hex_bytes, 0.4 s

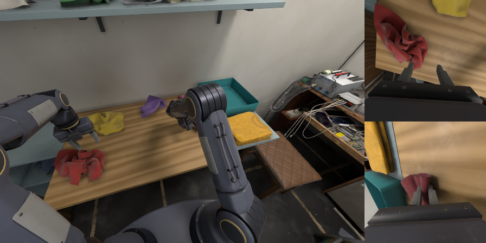R 87 616 543, 56 79 24, -74 61 -29, 15. L -403 482 318, 0 100 0, 86 0 50, 60. Base. Camera 1422, 0 73 68, 100 0 0

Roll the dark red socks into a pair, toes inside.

8D39466EA800800800E6B8008057FF800800800736800800800
